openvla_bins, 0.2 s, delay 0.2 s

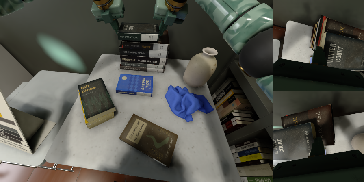R 107 -260 493, -15 27 95, 99 12 12, 0. L -84 -274 507, 21 31 93, 97 0 -22, 0. Base. Head 9 52. Camera 1189, 0 -62 -78

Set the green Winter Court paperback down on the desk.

128 128 128 128 128 128 0 128 128 128 128 128 128 0 123 130 131 128 128
